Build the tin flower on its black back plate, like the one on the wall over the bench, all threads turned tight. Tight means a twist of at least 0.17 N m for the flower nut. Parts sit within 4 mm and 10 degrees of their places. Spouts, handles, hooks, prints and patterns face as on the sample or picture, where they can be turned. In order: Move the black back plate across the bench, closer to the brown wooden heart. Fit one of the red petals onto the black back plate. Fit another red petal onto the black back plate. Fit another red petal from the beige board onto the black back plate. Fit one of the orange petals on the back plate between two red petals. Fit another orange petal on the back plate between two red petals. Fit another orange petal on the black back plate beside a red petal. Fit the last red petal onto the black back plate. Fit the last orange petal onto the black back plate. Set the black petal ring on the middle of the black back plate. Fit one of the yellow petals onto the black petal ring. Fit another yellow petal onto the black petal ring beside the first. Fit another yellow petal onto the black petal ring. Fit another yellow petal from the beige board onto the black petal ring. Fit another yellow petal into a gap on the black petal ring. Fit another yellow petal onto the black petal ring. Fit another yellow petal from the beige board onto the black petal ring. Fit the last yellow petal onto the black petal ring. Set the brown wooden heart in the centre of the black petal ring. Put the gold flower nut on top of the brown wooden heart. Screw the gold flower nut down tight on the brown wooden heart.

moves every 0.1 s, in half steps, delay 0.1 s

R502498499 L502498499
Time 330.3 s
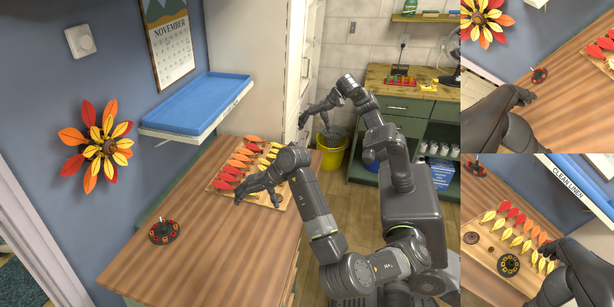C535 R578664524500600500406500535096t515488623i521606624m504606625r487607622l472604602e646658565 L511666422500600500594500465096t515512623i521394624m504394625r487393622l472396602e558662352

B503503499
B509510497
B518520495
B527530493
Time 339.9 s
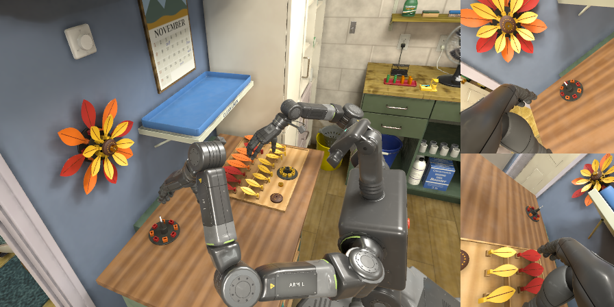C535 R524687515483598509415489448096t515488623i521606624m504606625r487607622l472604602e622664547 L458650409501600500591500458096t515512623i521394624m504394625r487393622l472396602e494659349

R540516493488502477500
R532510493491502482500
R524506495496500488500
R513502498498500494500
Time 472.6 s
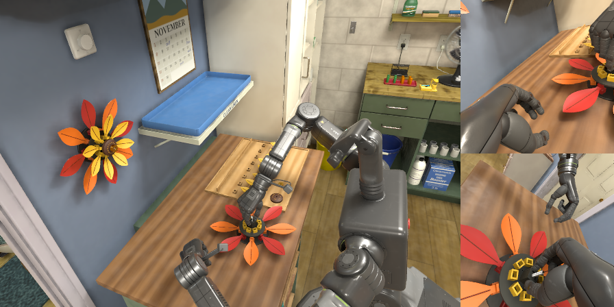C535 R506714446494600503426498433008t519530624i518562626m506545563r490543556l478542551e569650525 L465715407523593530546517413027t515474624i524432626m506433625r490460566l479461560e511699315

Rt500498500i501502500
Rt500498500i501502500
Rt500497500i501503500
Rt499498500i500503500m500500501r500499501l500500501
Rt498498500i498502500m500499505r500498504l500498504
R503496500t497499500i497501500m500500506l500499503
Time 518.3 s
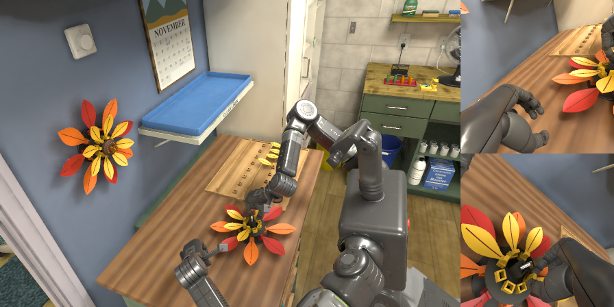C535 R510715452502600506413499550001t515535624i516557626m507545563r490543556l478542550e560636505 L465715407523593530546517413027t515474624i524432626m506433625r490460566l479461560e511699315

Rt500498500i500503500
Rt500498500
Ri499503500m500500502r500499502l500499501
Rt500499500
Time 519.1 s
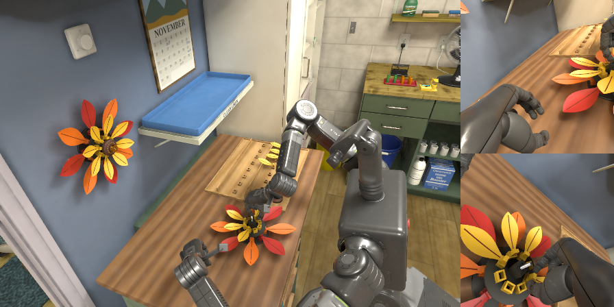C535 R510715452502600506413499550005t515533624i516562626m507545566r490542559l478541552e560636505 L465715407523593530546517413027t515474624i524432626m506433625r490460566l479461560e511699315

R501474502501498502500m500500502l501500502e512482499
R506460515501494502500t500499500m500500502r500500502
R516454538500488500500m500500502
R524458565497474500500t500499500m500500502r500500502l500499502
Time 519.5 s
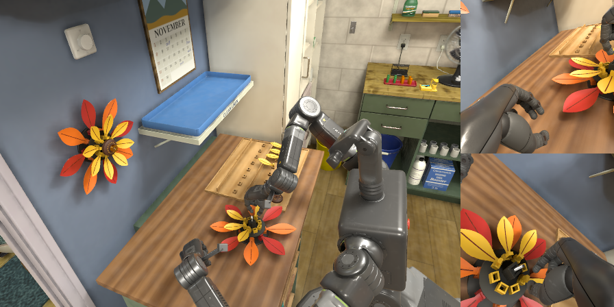C535 R510709454502600507412498547006t515532624i516562626m507545568r490542561l479541554e562633505 L465715407523592530546517413027t515474624i524432626m506433625r490460566l479461560e511699315

R529474588497458500500t500499500m500500502r500500502
R533488600497446500500m499500502e616542621
R534498602497442500500m499500502r500500502l500500502e627556612
R534502602497440500500m500500502e632566596
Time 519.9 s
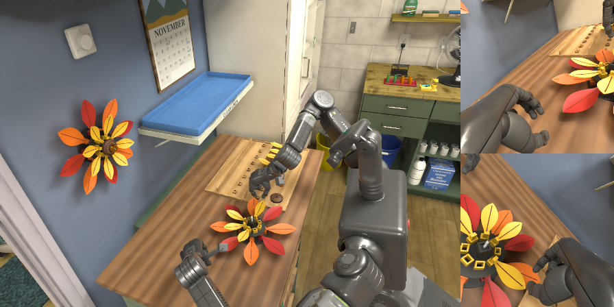C535 R516705472500600505402500518007t515531624i516562626m506544570r490542563l478540556e581637527 L465715408523593530546517413027t515474624i524432626m506433625r490460566l479461560e511699315

R534506602499440498500m500500502
R533508603499440498500m500500502r500499501l500500502
R530506600500442500500
R529506598500444500500m500500501r500499501
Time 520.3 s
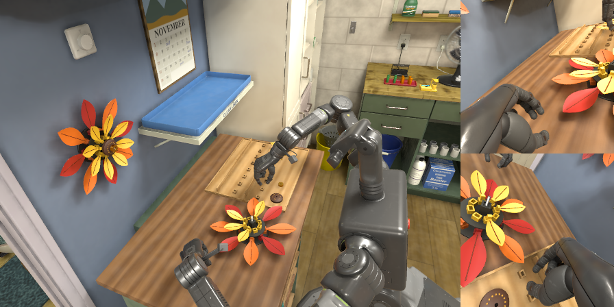C535 R523706493500600503403500476007t515531624i516562626m506544573r490542565l478540558e607652543 L465715407523593530546517413027t515474624i524432626m506433625r490460566l479461560e511699315

R531506597499442498500m500499501r500499501l501500501
R531508597499442498500
R532508599499440498500e520528503
R532510599500440497500e504514502
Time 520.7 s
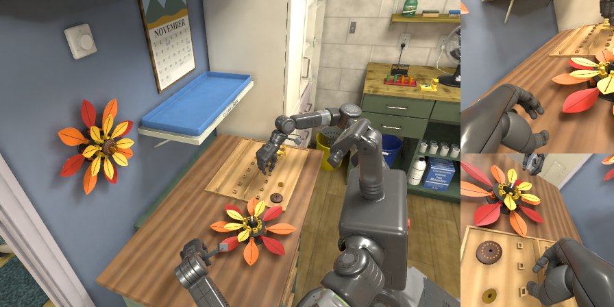C535 R529708514500600501420500440007t515531624i516562626m506543574r490540566l479540559e621664547 L465715407523593530546517413027t515474624i524432626m506433625r490460566l479461560e511699315

R532510599502440499500e488508501
R531512594502444499500
R528514587502454499500
R524518572502468499500
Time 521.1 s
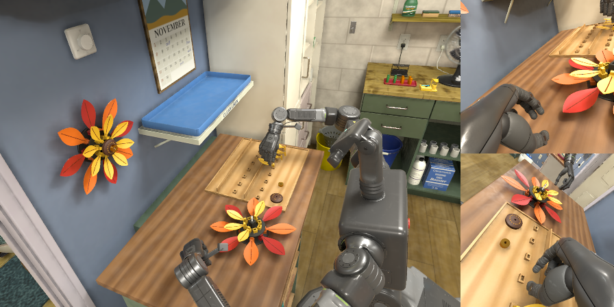C535 R535711534500600501450501413007t515531624i516562626m506543574r490540566l479540560e620667548 L465715408523593530546517413027t515474624i524432626m506433625r490460566l479461560e511699315

R516522548502484499500
R509520526
R504510509
hold
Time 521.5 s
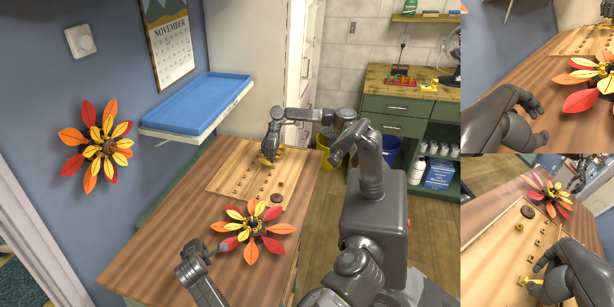C535 R538715543501600501459501409007t515531624i516562626m506543574r490540566l479540560e618669548 L465715408523593530546517413027t515474624i524432626m506433625r490460566l479461560e511699315

R502498499
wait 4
R500498497
hold
R500498497
hold
hold
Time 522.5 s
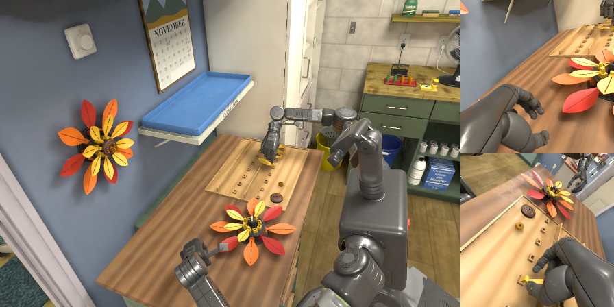C535 R537715543501600501459502409007t515531624i516562626m506543574r490540566l479540560e618669548 L465715408523593530546517413027t515474624i524432626m506433625r490460566l479461560e511699315

R503506498500498500500
R505514496
R506522498
R504524499
R503520500
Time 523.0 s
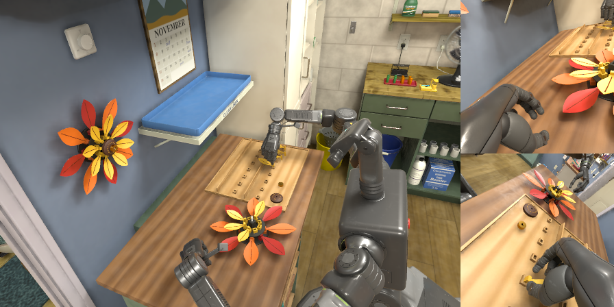C535 R538718543501600501460502408007t515531624i516562626m506543574r490540566l479540560e618670548 L465715407523593530546517413027t515474624i524432626m506433625r490460566l479461560e511699315

R502512499
hold
hold
Rt500503500i500497500
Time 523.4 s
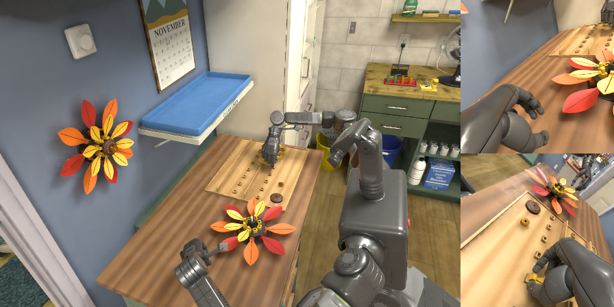C535 R538722543501600501460502408007t515531624i516562626m506543574r490540566l479540560e618671548 L465715408523593530546517413027t515474624i524432626m506433625r490460566l479461560e511699315

Rt500505500i500494500
hold
Rt500504500i501494500
Rt500501500i500497500
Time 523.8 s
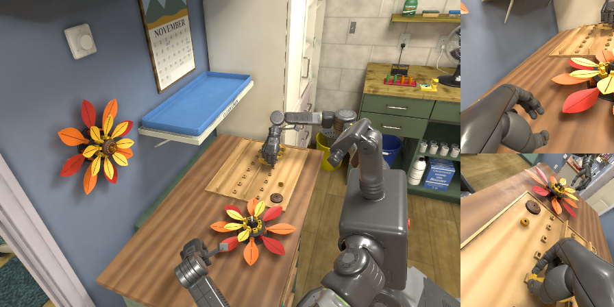C535 R538722543501600501460502408001t515535624i516558626m506543574r490540566l479540560e618671548 L465715408523593530546517413027t515474624i524432626m506433625r490460566l479461560e511699315

Rt500505499i501494498l500500499
Rt501509497i502490496m500500497r500500497l500500497
Rt501512496i502488495
Ri502489496m500500497r500500497l501500497
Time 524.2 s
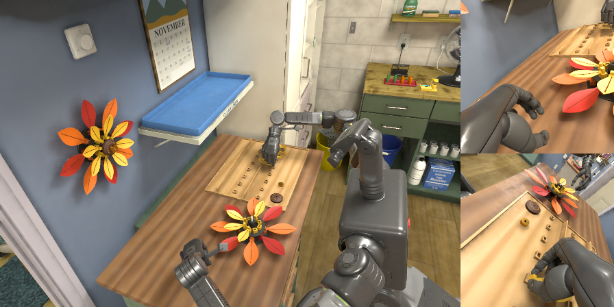C535 R538722543501600501460502408000t515535625i516556626m506543573r490540565l479540558e618671548 L465715407523593530546517413027t515474624i524432626m506433625r490460566l479461560e511699315

R502498499t501512496i502488496m500500497r500500497l501501498
Rm500500497l501501498
Rm500500497r500500497l500500498
hold
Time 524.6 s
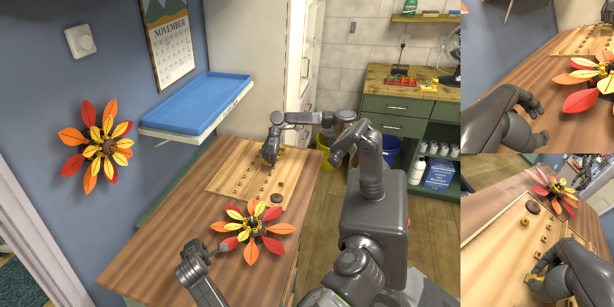C535 R538722543501600501460502408000t515536624i516556626m506544569r490540561l479540555e618671548 L465715407523593530546517413027t515474624i524432626m506433625r490460566l479461560e511699315

Rm500500497r500501497l500500498
R502488499
R502472499m500500497l500501498e494484499
R495456484500502500500r499501498
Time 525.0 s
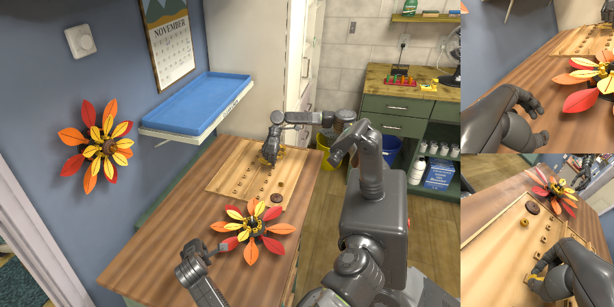C535 R538720543501600501460501408000t515536624i516556626m506544565r491541558l479540553e618671548 L465715408523593530546517413027t515474624i524432626m506433625r490460566l479461560e511699315

R485450454500506500500
R474456422500516500500t502511496m500501498r499501499l500501499
R464462399501526502500
R460468387501532502500e492478499
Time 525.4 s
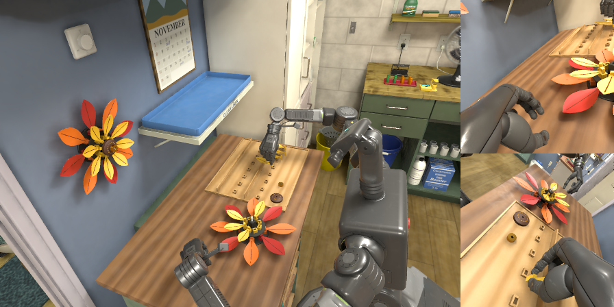C535 R534712532501600501453502412000t515536624i516556626m506544563r490542556l478542551e618667548 L465715408523593530546517413027t515474624i524432626m506433625r490460566l479461560e511699315

R459474383500534503500e482472496
R458478381500534503500e472470493
R459478383501534504500e459462488
R459480383500534503500
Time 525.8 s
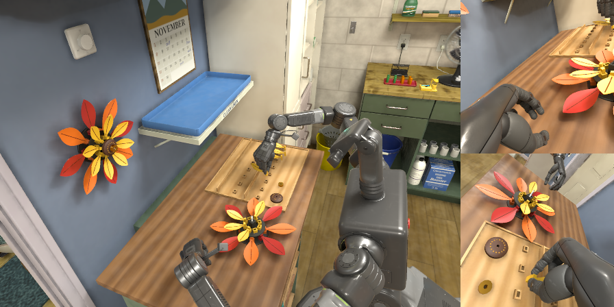C535 R525707508500600502434502425000t515536624i516556626m506545562r490542556l478542551e615662547 L465715407523593530546517413027t515474624i524432626m506433625r490460566l479461560e511699315

R459480383500536503500
R459480383500536503500e430436467
R459480383500536503500e421428455
R459482383501534502500e413420438
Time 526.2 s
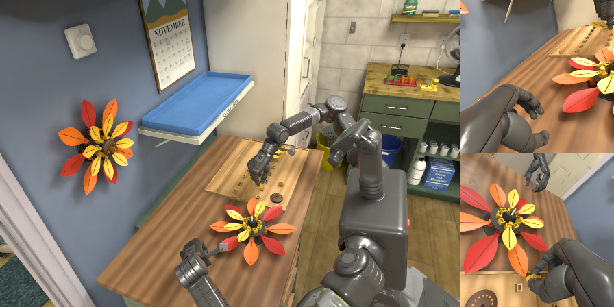C535 R516703484499600503417501444000t515536624i516556626m506545562r490542556l478542551e602651542 L465715407523593530546517413027t515474624i524432626m506433625r490460566l479461560e511699315

R459488386501534502500
R461496389502532503500
R467508402500526503500
R476520425498518501500e434476435
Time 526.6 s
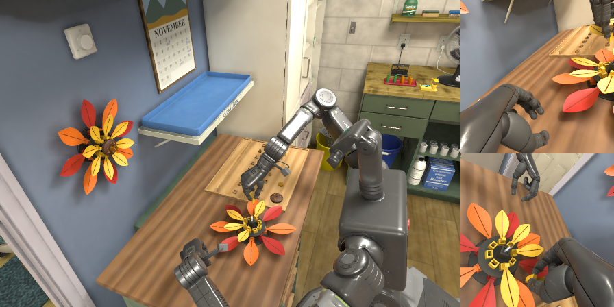C535 R507702460499600506407501464000t515536624i516556626m506545562r490542556l478542551e584636527 L465715407523593530546517413027t515474624i524432626m506433625r490460566l479461560e511699315

R485530456498510501500e456490458
R496526481e474502479
hold
R503500500
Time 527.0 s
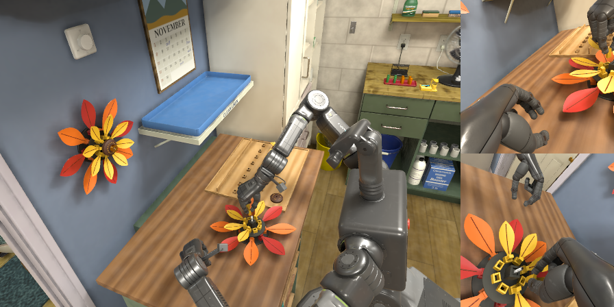C535 R504707452499600505405501470000t515536624i516556626m506545562r490542556l478542551e573633517 L465715407523593530546517413027t515474624i524432626m506433625r490460566l479461560e511699315

hold
hold
hold
Rt503511497r500501500
R502498503
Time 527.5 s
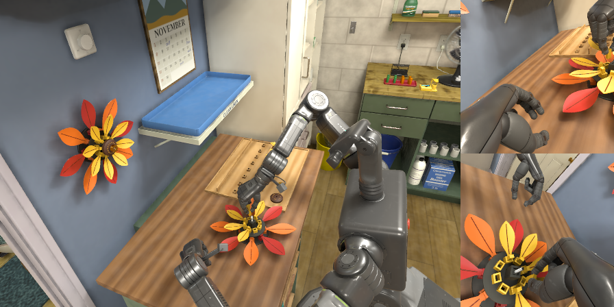C535 R504707452499600505405501470000t515536624i516556626m506545562r490542556l478542551e573633517 L465715407523593530546517413027t515474624i524432626m506433625r490460566l479461560e511699315

R504498505
hold
hold
hold
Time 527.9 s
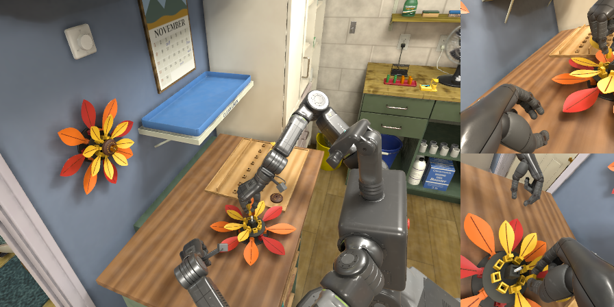C535 R504707452499600505405501470000t516536624i516555626m506545562r490543556l478542551e574633518 L465715407523593530546517413027t515474624i524432626m506433625r490460566l479461560e511699315

R500500500500502500500
R500504500500504500500
R501508502500504497500
R500508503500504497500
R500508503499504498500
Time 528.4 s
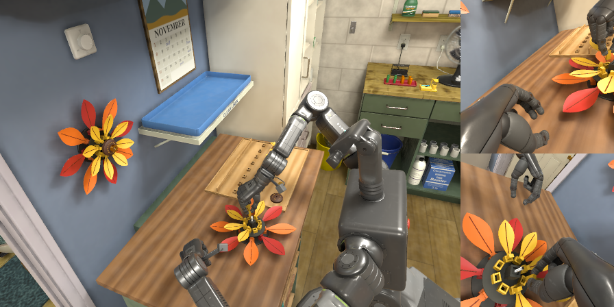C535 R504708452500600505404501471000t516536624i516555626m506545562r490543556l478542551e573634517 L465715407523593530546517413027t515474624i524432626m506433625r490460566l479461560e511699315

R501508502
R503508500
R503506500
R503506500
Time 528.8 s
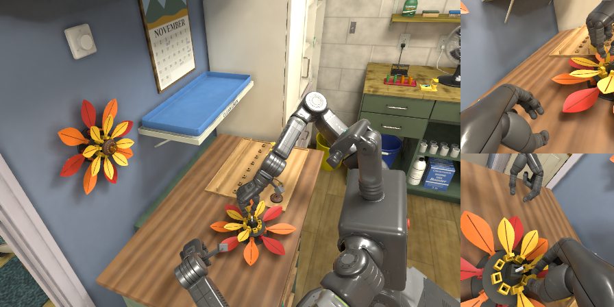C535 R504710452501600505404502473000t516536624i516555626m506545562r490543556l478542551e572634517 L465715407523593530546517413027t515474624i524432626m506433625r490460566l479461560e511699315

R503506500
R503508500
R503508500
R503506500500498500500
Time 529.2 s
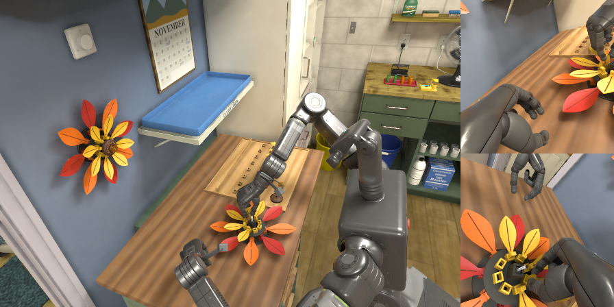C535 R504712452501600505404502473000t516536624i516555626m506545562r490543556l478542551e571635517 L465715407523593530546517413027t515474624i524432626m506433625r490460566l479461560e511699315

R501506502
R501506502
R503506500
R503504500
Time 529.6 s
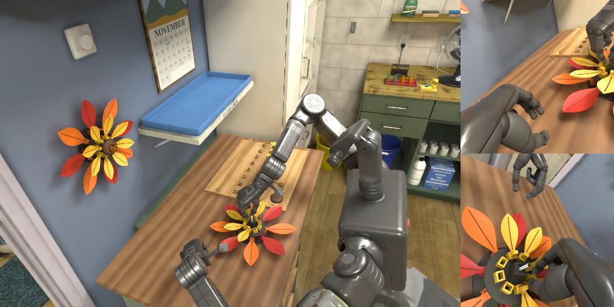C535 R504714452501600505404502472000t516536624i516555626m506545562r490543556l478542551e570636517 L465715407523593530546517413027t515474624i524432626m506433625r490460566l479461560e511699315

hold
hold
Rt500509498i501491497
Rt500503499i500497499
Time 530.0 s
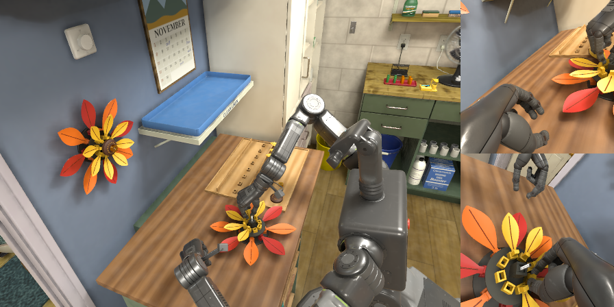C535 R504714452501600505404502472000t516536624i516555626m506545562r490543556l478542551e570637517 L465715407523593530546517413027t515474624i524432626m506433625r490460566l479461560e511699315

Rt500499500i500501500
Ri500501500
Rt501498500i500502500
Rt501498500i500503500
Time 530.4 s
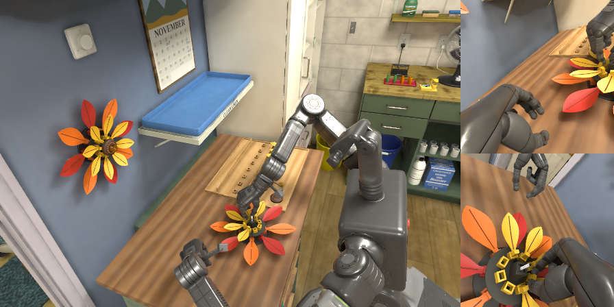C535 R504714452501600505404502472001t515534625i516556626m506545562r490543556l478542551e570637517 L465715407523593530546517413027t515474624i524432626m506433625r490460566l479461560e511699315

Rt501496500i500505500
Rt501495500i500506500
Ri499507501
Rt501494500i499507501
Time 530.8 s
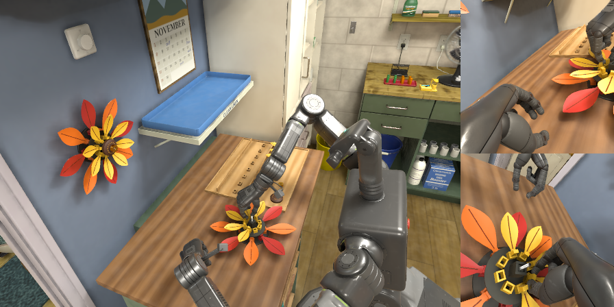C535 R504715453501600505404502472003t516533624i517557625m506545562r490543556l478542551e570637518 L465715407523593530546517413027t515474624i524432626m506433625r490460566l479461560e511699315

Ri499507501
R503498498t501494501i499507501
R503494498i499507502
R503480498t502494502i499507502
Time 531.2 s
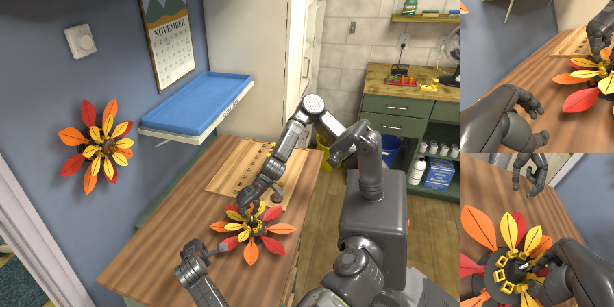C535 R504714453501600505404502473006t515531623i516560625m506545562r490543556l478542551e570637518 L465715407523593530546517413027t515474624i524432626m506433625r490460566l479461560e511699315

R505466504t500497501i499505501m500499512r500497510l501497509e514482499
R517462532501508502500t500500501m500499509r500498507l501498506
R529468566503520500500t499502500i500499499r500499505l500499504
R540482590504538502500t499503500i500497499m500500502r500500502l500500502
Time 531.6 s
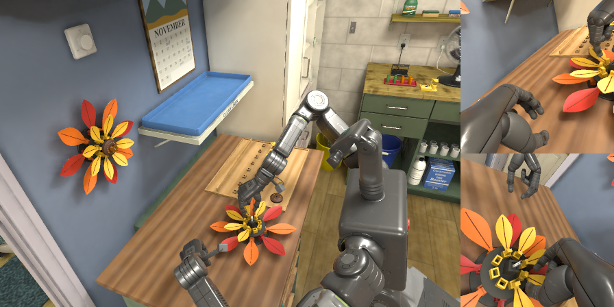C535 R506709457501600505403502476011t516528625i515566626m506543571r490541563l479540557e574634518 L465715407523592530546517413027t515474624i524432626m506433625r490460566l479461560e511699315

R544490602505552504500m500500502r500500502e563482528
R545496604507558502500m500500502r500500502e558486524
R545500604507560500500i500499500m500500502l500500501e547510532
R547502605509560498500e541518532
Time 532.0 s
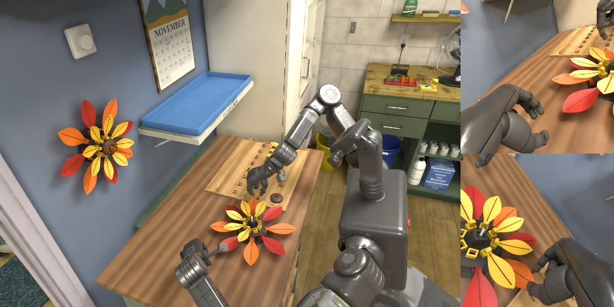C535 R514707477502600508401501513007t515531625i515564625m507543573r490540565l479539559e587631526 L465715407523593530546517413027t515474624i524432626m506433625r490460566l479461560e511699315

R545504606509560498500e537524532
R545502606509560498500e533528530
R545504604509560498500e531532532
R547504605508560497500e530536530
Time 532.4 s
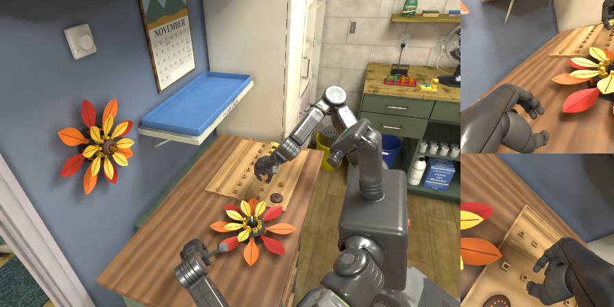C535 R524708499507599511415500553007t515531625i515563625m507543574r490540566l478539559e596636533 L465715407523593530546517413027t515474624i524432626m506433625r490460566l479461560e511699315

R546504608508562497500
R545504609508562494500
R543504608508562494500
R543504608507562492500e520512510
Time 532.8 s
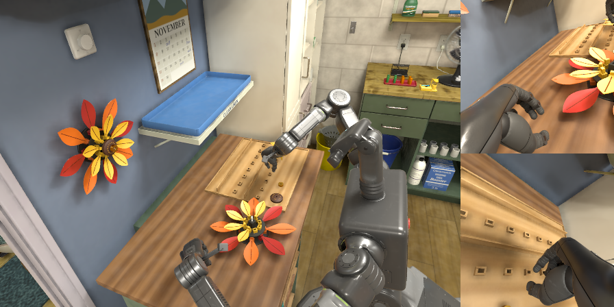C535 R533709521515598511446499584007t515531625i515563625m507543574r490540566l478539559e603643539 L465715407523593530546517413027t515474624i524432626m506433625r490460566l479461560e511699315

R545504606505560494500e518510507
R545506609505560494500e517516510
R544508605505558494500e512516509
R542512599504548495500e512518509
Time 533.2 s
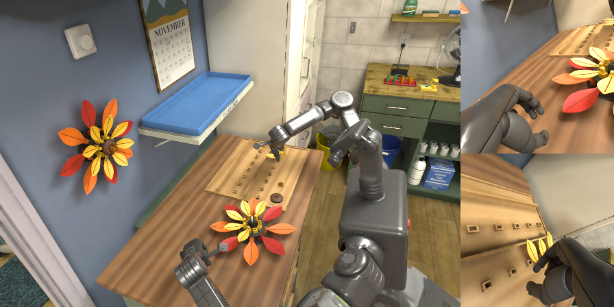C535 R542711543523597506486498599007t515531625i515563625m507543574r490540566l478539559e608646541 L465715407523593530546517413027t515474624i524432626m506433625r490460566l479461560e511699315

R537512585502536496500
R528518561502520496500e511526512
R518520537502508499500e507534512
R508514517
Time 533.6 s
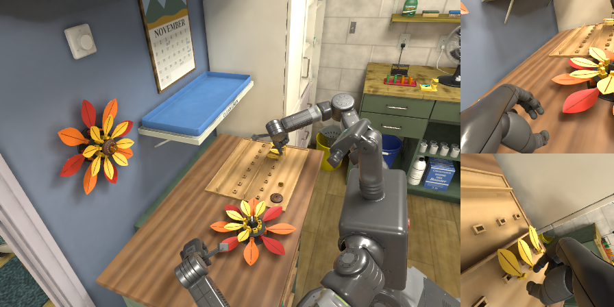C535 R549714559526596501508497600007t515531625i515563625m507543574r490540566l478539559e611650543 L465715407523593530546517413027t515474624i524432626m506433625r490460566l479461560e511699315

hold
hold
hold
hold
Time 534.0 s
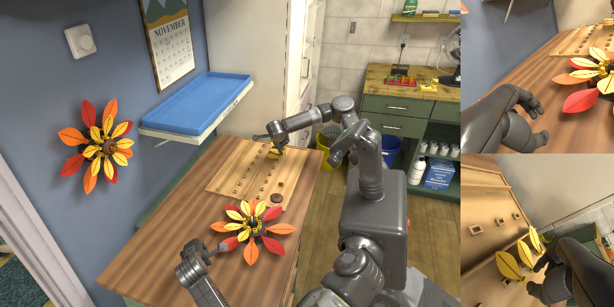C535 R549716560526597501508497600007t515531625i515563625m507543574r490540566l478539559e612653544 L465715407523593530546517413027t515474624i524432626m506433625r490460566l479461560e511699315

hold
R502498499
R502498496
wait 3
R502506499
R502516499502502499500
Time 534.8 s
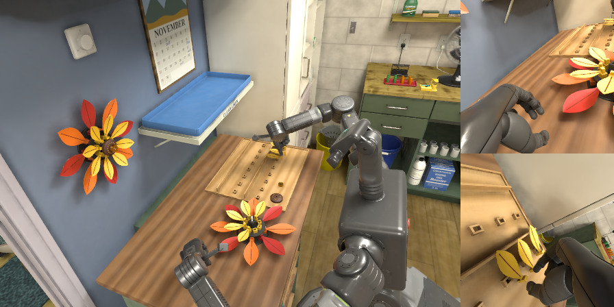C535 R549716560526597501508496600007t515531625i515563625m507543574r490540566l478539559e612653544 L465715407523593530546517413027t515474624i524432626m506433625r490460566l479461560e511699315

R503522500
R503522500
R504518499
R503512498
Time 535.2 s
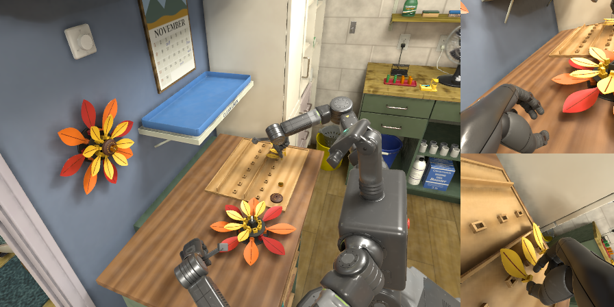C535 R550720560527596502509496599007t515531625i515563625m507543574r490540566l478539559e611655544 L465715407523593530546517413027t515474624i524432626m506433625r490460566l479461560e511699315

R502506499
hold
hold
Rt500504500i500498500
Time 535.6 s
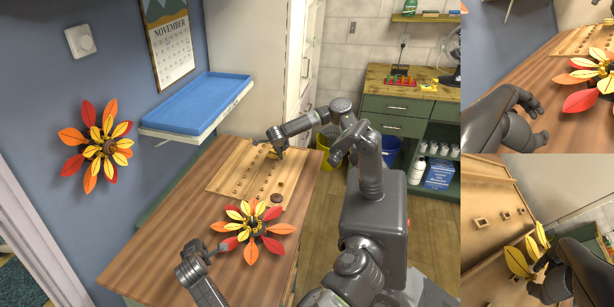C535 R550722560527596502509496600007t515531625i515563625m507543574r490540566l478539559e611655545 L465715407523593530546517413027t515474624i524432626m506433625r490460566l479461560e511699315

Rt500506500i500495500
Rt500506500
Rt500506500i501495500
Rt500506500i501495500
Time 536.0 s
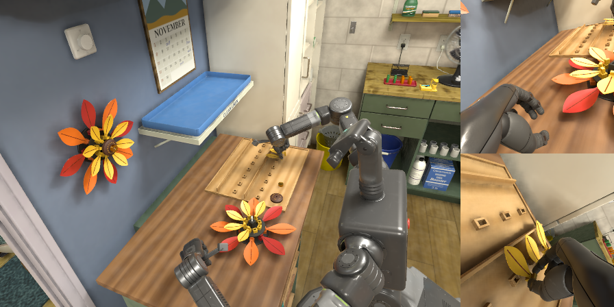C535 R550722560527596502509496600000t515536625i516559626m507543574r490540566l478539559e611655545 L465715407523593530546517413027t515474624i524432626m506433625r490460566l479461560e511699315

Rt501504499i501496499
Rt501507497i501492497m500500498r500500498l501500498
Rt502512495i502488495m500500497r500500497
Ri502489496m500500497r500500497l501501497
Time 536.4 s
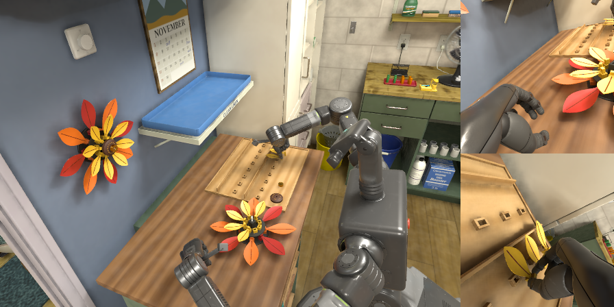C535 R550722560527596502509496600000t515537625i516557626m507543573r490541565l479539558e611655545 L465715407523593530546517413027t515474624i524432626m506433625r490460566l479461560e511699315

Rt501513496i502489496m500500497r500500497
Rm500500497r500500497l501500498
Rm500500497r500500497l500500498
hold
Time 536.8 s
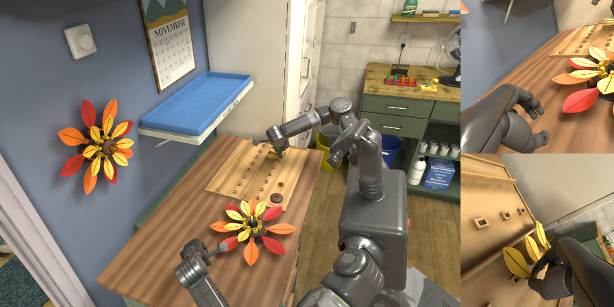C535 R550722560527596502509496600000t515538625i517557625m507543569r490540561l479540555e611655545 L465715407523593530546517413027t515474624i524432626m506433625r490460566l479461560e511699315

Rm500500497r500501497l500500498
R502488499
R502472499m500500497r500501498l500501498
R496458485500496500500
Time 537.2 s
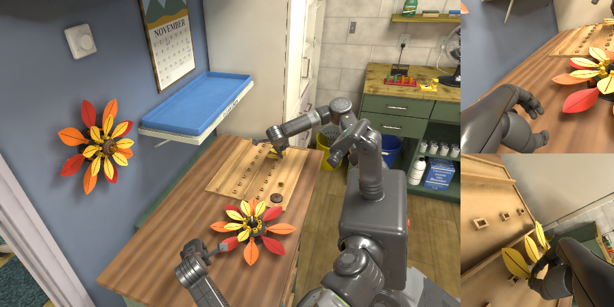C535 R550721560527596502509496600000t515538625i517557625m507543566r490541558l479540553e611655545 L465715407523593530546517413027t515474624i524432626m506433625r490460566l479461560e511699315

R489450458498490501500t502512496m500501498r500501498l500501498e493474490
R479450428498478501500e489468488
R470454407500464503500e482468486
R467464397500454503500m500501499r499501500e480472487
